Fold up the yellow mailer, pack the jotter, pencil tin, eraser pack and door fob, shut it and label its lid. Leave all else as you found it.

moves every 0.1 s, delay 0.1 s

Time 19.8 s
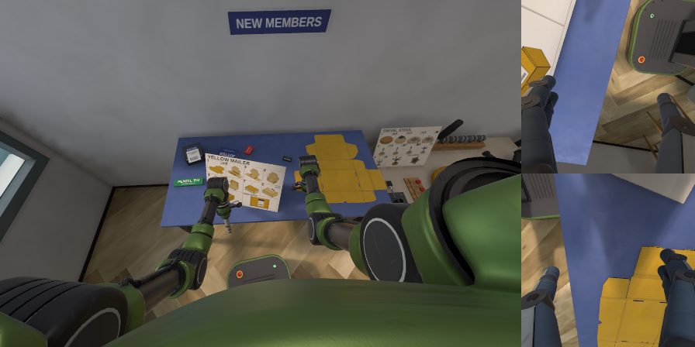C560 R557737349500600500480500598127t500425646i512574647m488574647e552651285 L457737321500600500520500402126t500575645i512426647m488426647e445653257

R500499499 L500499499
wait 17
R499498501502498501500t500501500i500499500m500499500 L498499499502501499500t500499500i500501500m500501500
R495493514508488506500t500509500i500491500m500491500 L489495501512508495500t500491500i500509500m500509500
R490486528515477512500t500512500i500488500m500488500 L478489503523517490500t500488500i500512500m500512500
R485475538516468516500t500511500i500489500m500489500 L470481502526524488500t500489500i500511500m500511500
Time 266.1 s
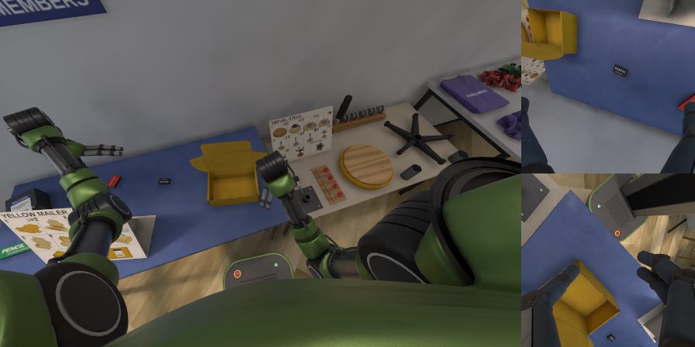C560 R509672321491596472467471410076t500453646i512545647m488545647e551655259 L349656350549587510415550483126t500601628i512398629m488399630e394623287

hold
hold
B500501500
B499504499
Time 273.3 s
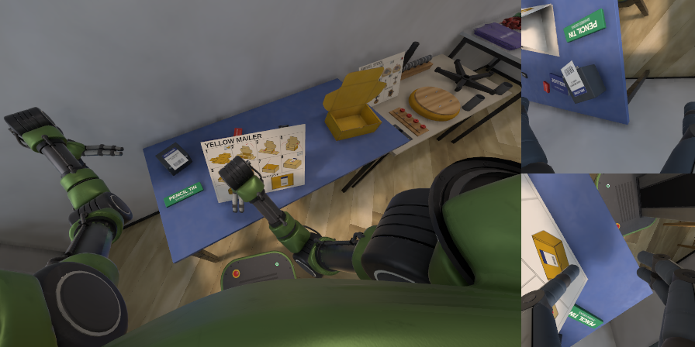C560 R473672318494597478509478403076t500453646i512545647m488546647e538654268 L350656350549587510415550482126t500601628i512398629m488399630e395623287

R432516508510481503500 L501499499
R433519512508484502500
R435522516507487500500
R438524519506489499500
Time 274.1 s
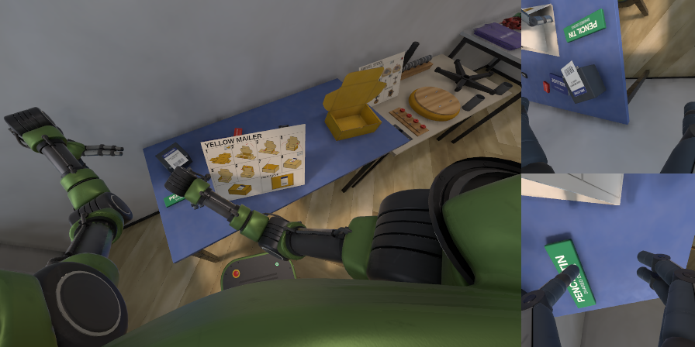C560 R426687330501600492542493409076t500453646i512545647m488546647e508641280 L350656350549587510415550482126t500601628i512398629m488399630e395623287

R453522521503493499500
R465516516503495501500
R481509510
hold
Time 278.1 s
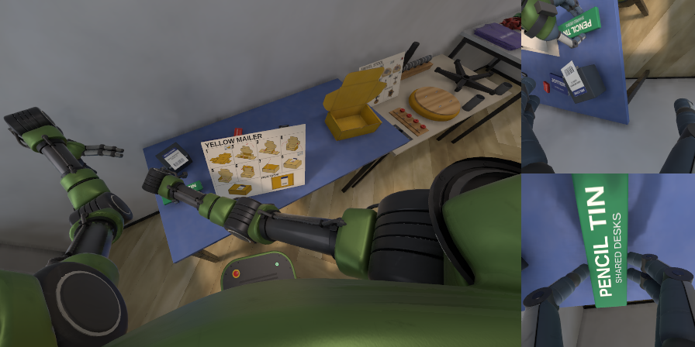C560 R407692335497600493541495409045t500469645i512531646m488530646e496631285 L350656350549587510415550482126t500592634i512409635m488409635e395623287

R532442500483540520500
R535441500483540522500
R536442501483540523500
R538444503483539523500
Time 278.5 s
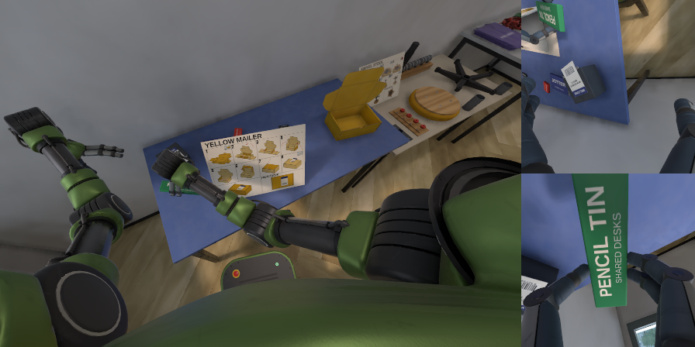C560 R417672335465592482497480402045t500469645i512531646m488530646e509641284 L350656350549587510415550482126t500592634i512409635m488409635e395623287

R540445505483539523500
R543448508482539523500
R544451510482539524500
R546455514481539524500
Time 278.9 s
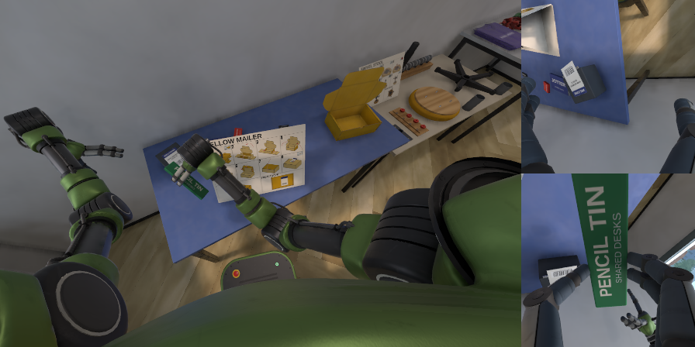C560 R428654337436576488465458416045t500469645i512531646m488530646e519646283 L350656350549587510415550482126t500592634i512409635m488409635e395623287

R547459517481538524500
R548463521480538523500
R548467524480537523500
R549471528479537523500
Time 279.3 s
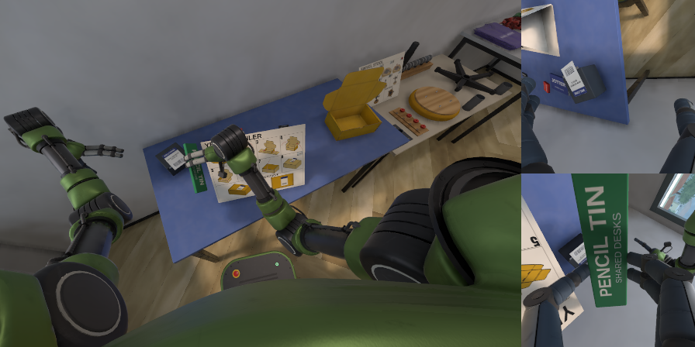C560 R444639344416553510450429451045t500469645i512531646m488530646e530650281 L350656350549587510415550482126t500592634i512409635m488409635e395623287

R549474531478536523500
R550478534476536522500
R550482536476536522500
R550486538475536522500
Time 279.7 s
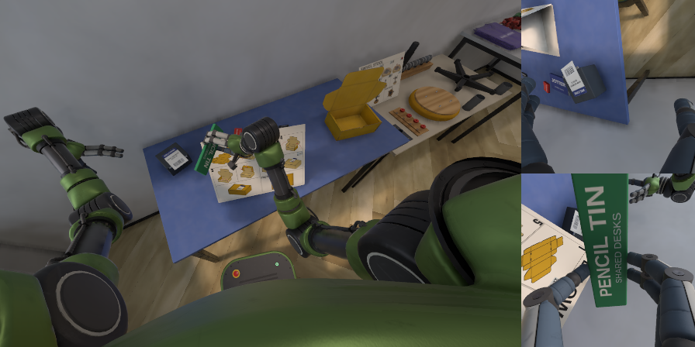C560 R463628357415533541464407501045t500469645i512531646m488530646e538652281 L350656350549587510415550482126t500592634i512409635m488409635e395623287

R550490539475535522500
R551493540474534522500
R552496540473534521500
R553500540472534521500
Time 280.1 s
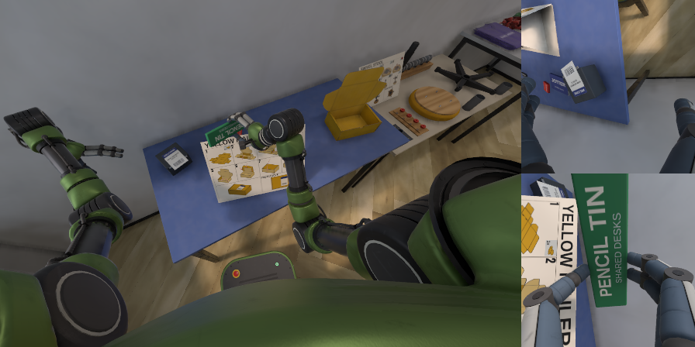C560 R482624372430529565499408540045t500469645i512531646m488530646e543651285 L350656350549587510415550482126t500592634i512409635m488409635e395623287

R554503540471534520500
R555507539470533519500
R556511538469532518500
R558517536467532517500
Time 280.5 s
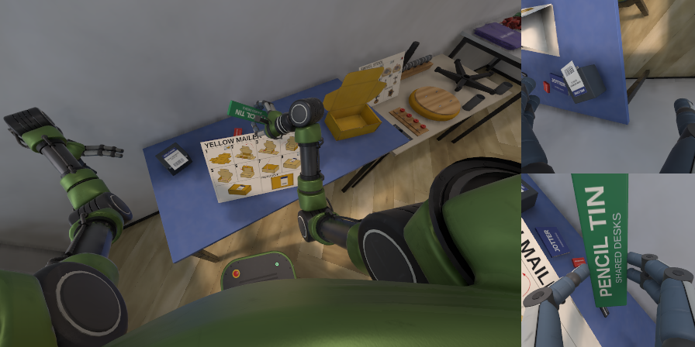C560 R501626387452542577541433562045t500469645i512531646m488530646e547648293 L350656350549587510415550482126t500592634i512409635m488409635e395623287

R559522534466532516500
R560527530466531514500
R560532527466530511500
R559537521467528509500
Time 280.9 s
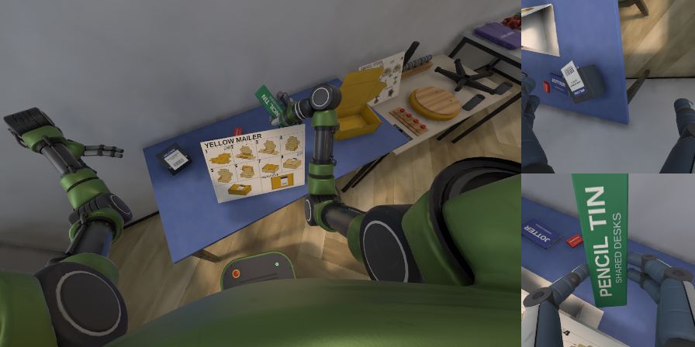C560 R522635399471566569575471559045t500469645i512531646m488530646e553644303 L350656349549587510415550482126t500592634i512409635m488409635e394623287

R558541516467526507500
R557544510469524505500
R555547504470523503500
R552550498473521500500
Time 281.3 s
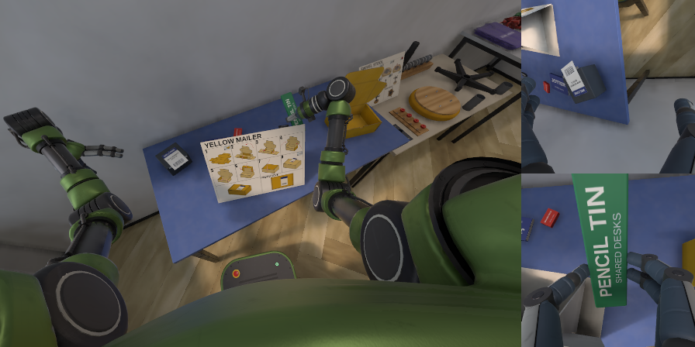C560 R543651405483588544593499538045t500469645i512531646m488530646e560639310 L350656349549587510415550482126t500592634i512409635m488409635e394623287

R550552492475519498500
R547554487478517495500
R545555484480516493500
R542557481482515491500
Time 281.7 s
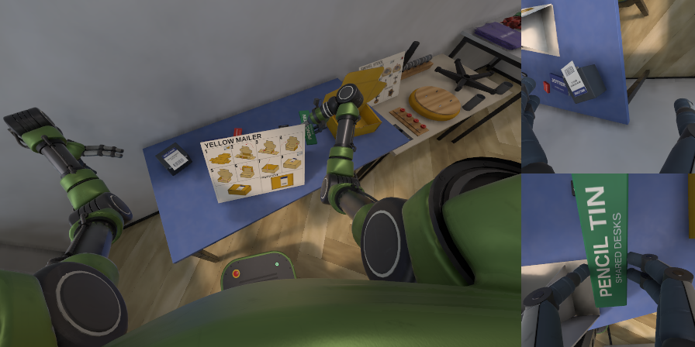C560 R561671401493598518599504514045t500469645i512531646m488530646e564637312 L349656349549587510415550482126t500592634i512409635m488409635e394623286

R539553480484513491500
R526536485490509493500
R513517492
R503503497499501499500
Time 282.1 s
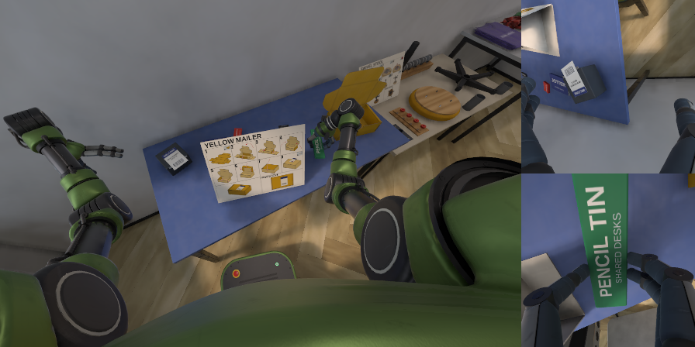C560 R574688395504600500600496500045t500469645i512531646m488530646e566637311 L349656349549587510415550482126t500592634i512409635m488409635e394623286

hold
R500498500
hold
hold
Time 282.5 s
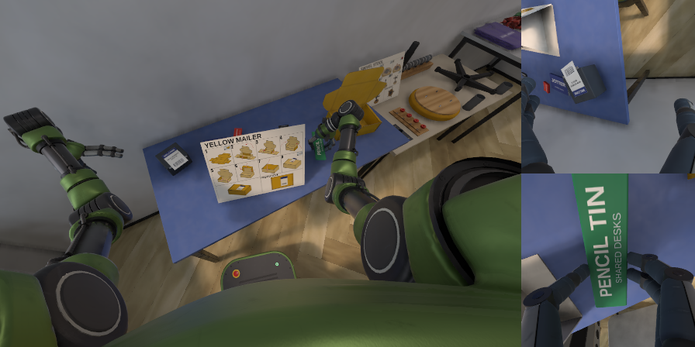C560 R574688395504600500600496499045t500469645i512531646m488530646e567637312 L349656349549587510415550482126t500592634i512409635m488409635e394623287

hold
Rt500516497i500486497m500487498
hold
R500498499 L500499498
hold
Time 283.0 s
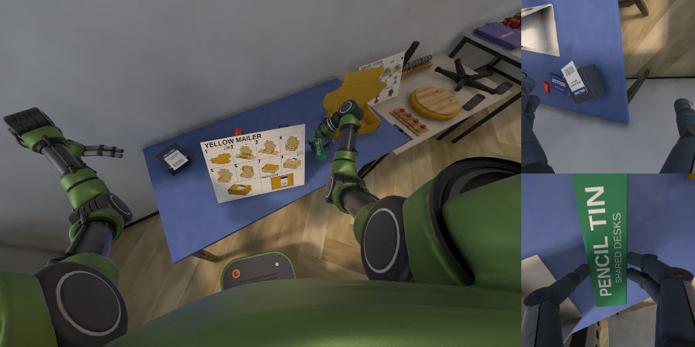C560 R574688395504600500600496499045t500469645i512531646m488530646e567637312 L349656349549587510415550482126t500592634i512409635m488409635e394623287

hold
L500499499
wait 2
B499501497
B497503490
B494507479
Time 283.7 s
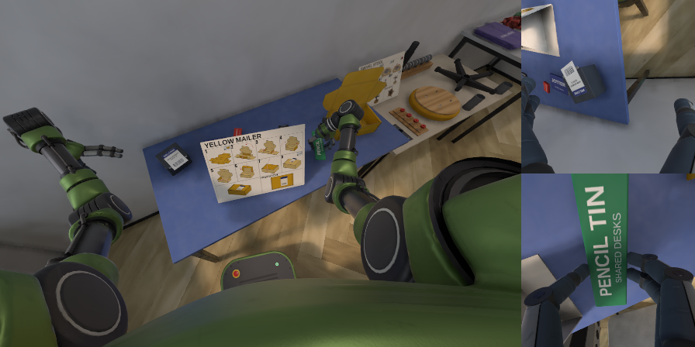C560 R574688395504600500600496499045t500469645i512531646m488530647e567637312 L349656349549587510415550482126t500592634i512409635m488409635e394623286

B492510467
B489514456
B487516447
B485519439
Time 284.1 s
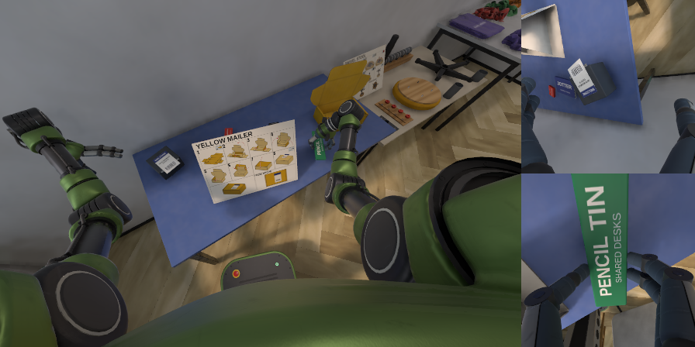C561 R574688395504600500600496499045t500469645i512531646m488530647e568637309 L349655349549587510415550482126t500592634i512409635m488409635e395623287

B483521433
B482523427
B481523423
B481524422
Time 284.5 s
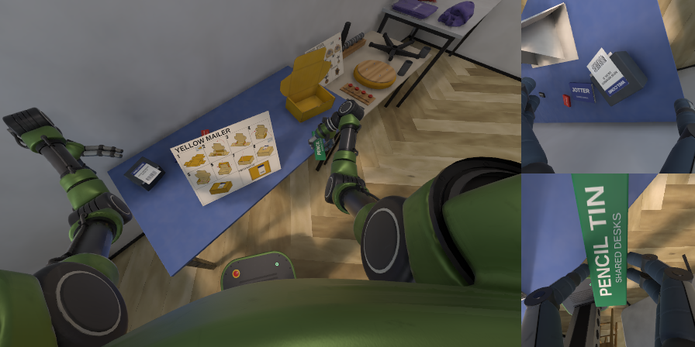C560 R574688395504600500600496499045t500469645i512531646m488530647e568637308 L349655349549587510415550482126t500592634i512409635m488409635e395623288

B481524422
B482524423
B482523426
B483521432
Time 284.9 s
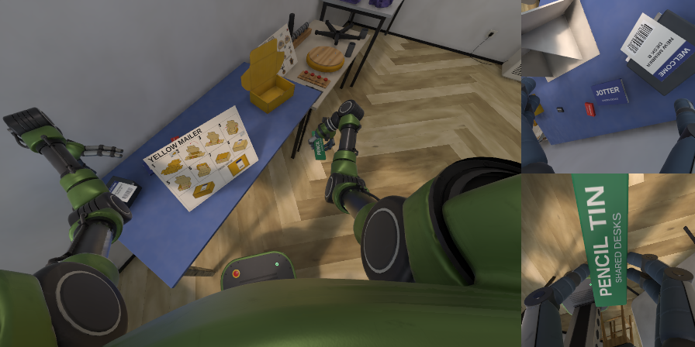C560 R574688395504600500600496499045t500469645i512531646m488530647e568637309 L349655349549587510415550482126t500592634i512409635m488409635e395623288

B485519438
R500499499 B487516446
B489513455
B491510466
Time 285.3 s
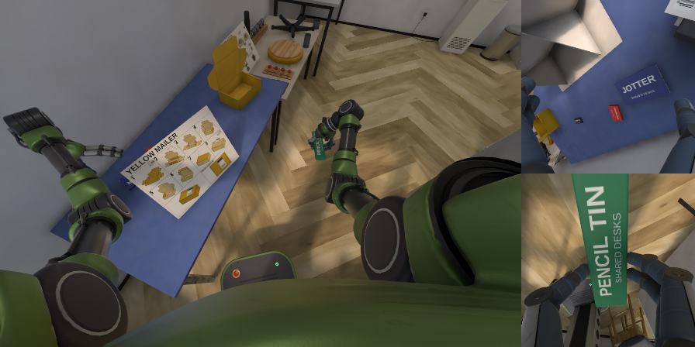C560 R574688396504600500600496499045t500469645i512531646m488530647e568637311 L349656350549587510415550482126t500592634i512409635m488409635e395623288

B494507477
B497504488
hold
hold
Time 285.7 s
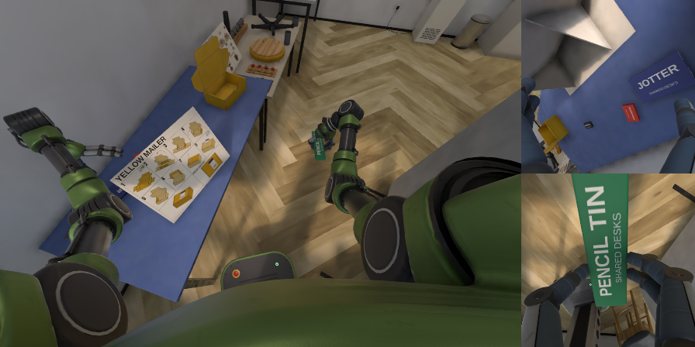C560 R574688396504600500600496499045t500469645i512531646m488530647e567637312 L349656350549587510415550483126t500592634i512409635m488409635e394623287

hold
hold
hold
hold
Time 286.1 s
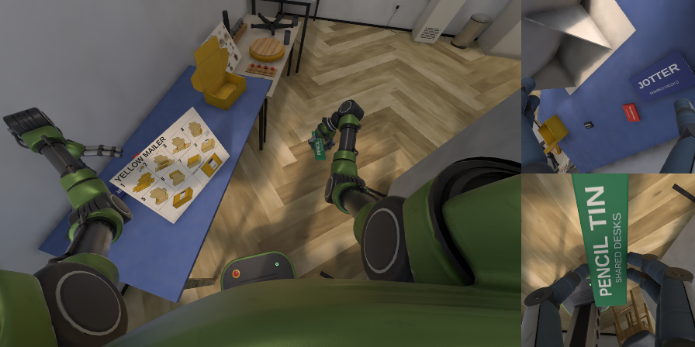C560 R574688395504600500600496499045t500469645i512531646m488530647e567637311 L349656349549587510415550482126t500592634i512409635m488409635e394623286

hold
hold
L498506499502484497500
L495513500505468493500
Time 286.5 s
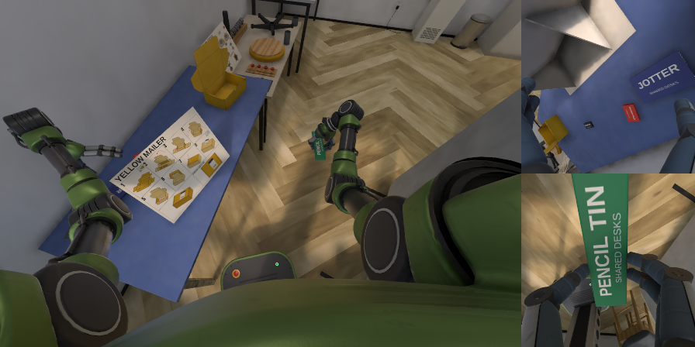C560 R574688395504600500600496499045t500469645i512531646m488530647e567637312 L349656349549587510415550482126t500592634i512409635m488409635e394623286

L492519499506457490500
L491520500506455489500
L492521500504454488500
L492520501503454488500
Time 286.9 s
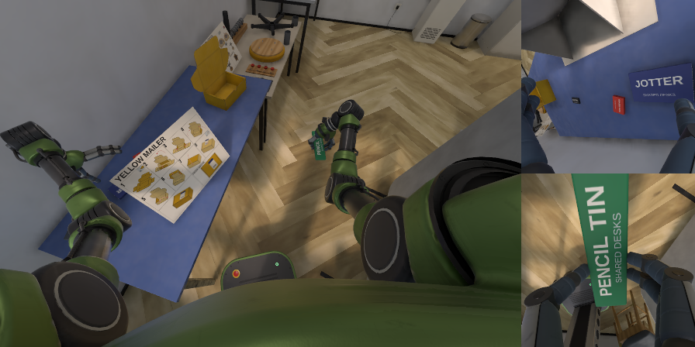C560 R574688395504600500600496499045t500469645i512531646m488530647e567637312 L347662350546579541441561448126t500592634i512409635m488409635e394628279

L493520502502454488500
L493519501501454487500
L493519501500455486500
L493519501499455486500
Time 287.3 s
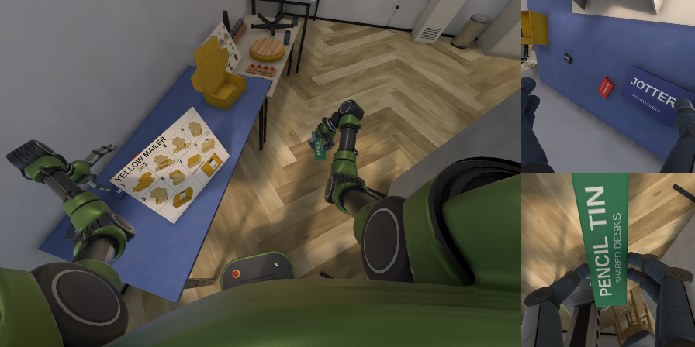C560 R574688395504600500600496499045t500469645i512531646m488530647e567637312 L343670352527572564488568428126t500592634i512409635m488409635e396633274

L493518501498455485500
L494518501496455484500
L494517501495456483500
L495516501493457483500
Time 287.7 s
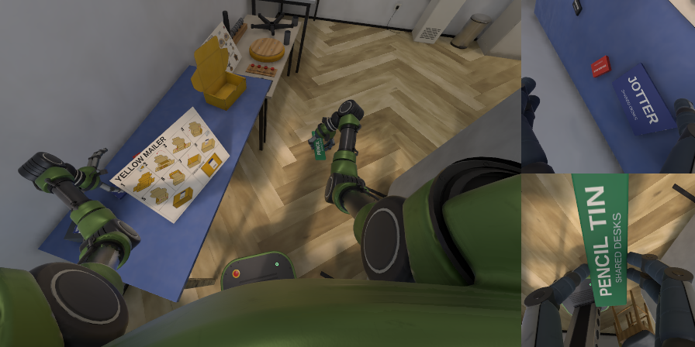C560 R574688395504600500600496499045t500469645i512531646m488530647e567637312 L340676353502572570541563434126t500592634i512409635m488409635e398636271

L495515501492457483500
L495514501492457482500
L496513501491457482500
L496512501491457482500
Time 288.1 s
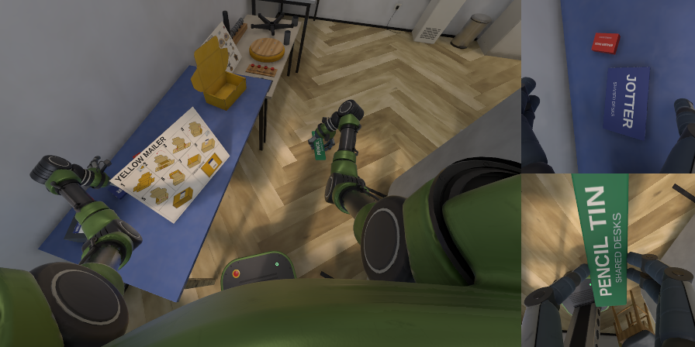C560 R574688395504600500600496499045t500469645i512531646m488530647e567637312 L338682353484580558582544463126t500592634i512409635m488409635e399635272

L497512500490457481500
L497512500490458481500
L497511500490458481500
L497511500490458482500
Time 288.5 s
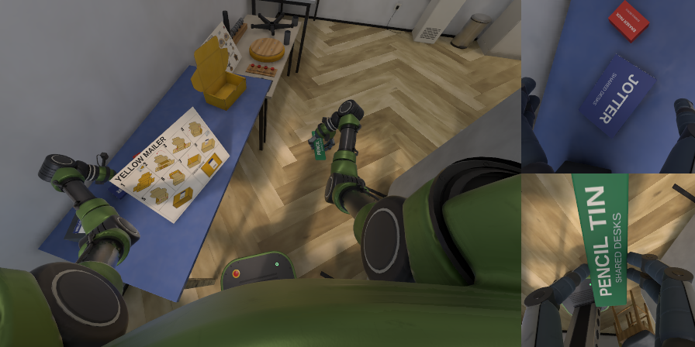C560 R574688395504600500600496499045t500469645i512531646m488530647e567637312 L336687354478589540597523502126t500592634i512409635m488409635e397633274

L498510500489457482500
L498510500489457483500
L499509500489457483500
L499510500490458485500
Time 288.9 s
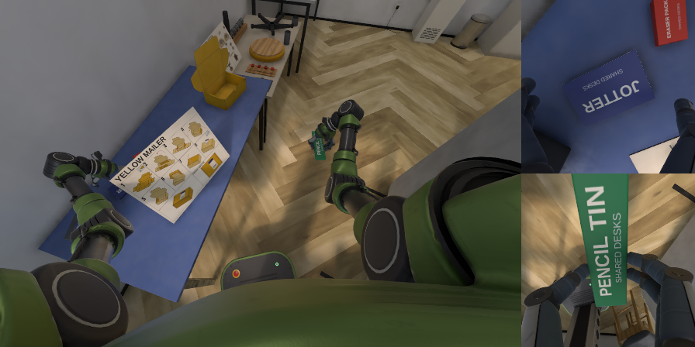C560 R574688395504600500600496499045t500469645i512531646m488530647e567637312 L335692354486598514583504556126t500592634i512409635m488409635e393627279

L499507500491464488500
L500505499493473491500
L501502499496484495500
hold
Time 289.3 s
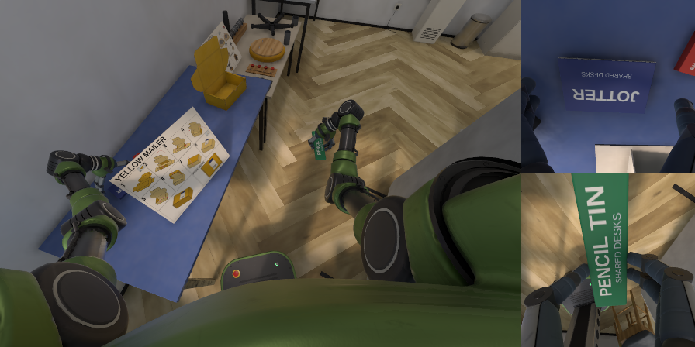C560 R574688395504600500600496499045t500469645i512531646m488530647e567637312 L335695353497600500555501583126t500592634i512409635m488409635e391624282

hold
L501499499500500500500
hold
hold
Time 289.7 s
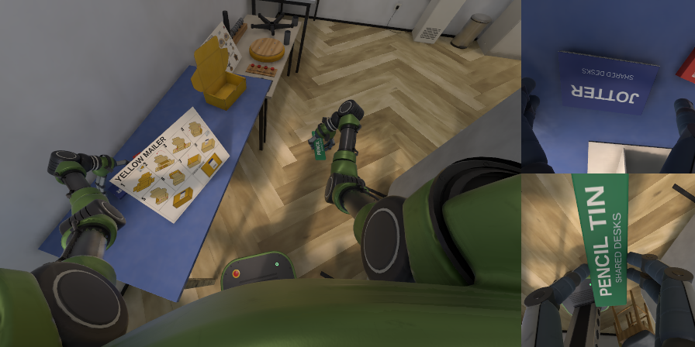C560 R574688395504600500600496499045t500469645i512531646m488530647e567637312 L335695353499600498550502587126t500592634i512409635m488409635e390624282

R475499495 L501503496500503500500
R449500490499500499500 L503507493500505500500t500497503i500503503m500504503
R430500486 L502511493t500498501i500501501m500502501
R426499485499500498500 L501514495t500493504i500505503m500505503
